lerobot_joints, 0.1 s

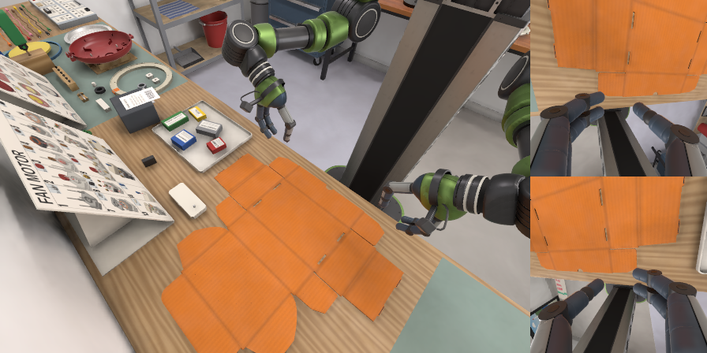R joints 15 -7 104 58 -108 87, 402 -174 921, -1 31 -95, 3 -95 -31, 39, tips 0 -29 146, 12 27 147, -12 27 147. L joints 15 -10 107 58 -105 89, 392 168 922, 1 -31 -95, 3 -95 31, 39, tips 0 28 145, 12 -27 146, -12 -27 146. Torso joints 745. Base. Camera 769 156 1391, -41 -43 -80, -72 69 1
{"right_j1.pos": 15.3, "right_j2.pos": -6.9, "right_j3.pos": 103.7, "right_j4.pos": 58.3, "right_j5.pos": -108.0, "right_j6.pos": 86.5, "right_grip.pos": 31, "right_thumb_x.pos": 0.0, "right_thumb_y.pos": -28.9, "right_thumb_z.pos": 145.6, "right_index_x.pos": 11.5, "right_index_y.pos": 27.4, "right_index_z.pos": 146.8, "right_middle_x.pos": -11.5, "right_middle_y.pos": 27.4, "right_middle_z.pos": 146.8, "left_j1.pos": 15.0, "left_j2.pos": -9.8, "left_j3.pos": 106.5, "left_j4.pos": 58.4, "left_j5.pos": -105.0, "left_j6.pos": 88.6, "left_grip.pos": 31, "left_thumb_x.pos": 0.0, "left_thumb_y.pos": 28.5, "left_thumb_z.pos": 145.1, "left_index_x.pos": 11.5, "left_index_y.pos": -27.4, "left_index_z.pos": 146.5, "left_middle_x.pos": -11.5, "left_middle_y.pos": -27.4, "left_middle_z.pos": 146.5, "t1.pos": 744.9, "forward.pos": 0.0, "left.pos": 0.0, "turn_left.pos": 0.0}

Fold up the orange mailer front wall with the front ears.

{"right_j1.pos": 15.2, "right_j2.pos": -6.9, "right_j3.pos": 102.9, "right_j4.pos": 58.1, "right_j5.pos": -107.6, "right_j6.pos": 85.9, "right_grip.pos": 32, "right_thumb_x.pos": 0.0, "right_thumb_y.pos": -29.2, "right_thumb_z.pos": 145.7, "right_index_x.pos": 11.5, "right_index_y.pos": 27.8, "right_index_z.pos": 146.9, "right_middle_x.pos": -11.5, "right_middle_y.pos": 27.8, "right_middle_z.pos": 146.9, "left_j1.pos": 15.1, "left_j2.pos": -9.8, "left_j3.pos": 105.8, "left_j4.pos": 58.3, "left_j5.pos": -104.7, "left_j6.pos": 87.9, "left_grip.pos": 31, "left_thumb_x.pos": 0.0, "left_thumb_y.pos": 28.7, "left_thumb_z.pos": 145.1, "left_index_x.pos": 11.5, "left_index_y.pos": -27.7, "left_index_z.pos": 146.6, "left_middle_x.pos": -11.5, "left_middle_y.pos": -27.7, "left_middle_z.pos": 146.6, "t1.pos": 719.7, "forward.pos": 0.1, "left.pos": 0.0, "turn_left.pos": 0.0}
